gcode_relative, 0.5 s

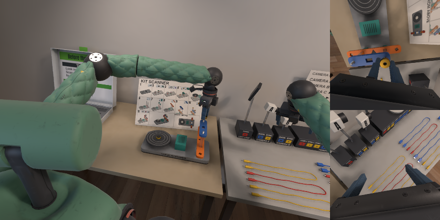R 653 -711 255, 32 -35 -88, -53 -84 14, 110. L 702 -328 206, 0 0 -100, 94 -34 0, 27. Base. Camera -105 -267 679, 85 16 -50, 21 -98 6

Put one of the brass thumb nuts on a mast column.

T2 G91 G1 X-0.2 Y0.4 Z-10.8 A0.0 B0.0 C0.0 S20.1
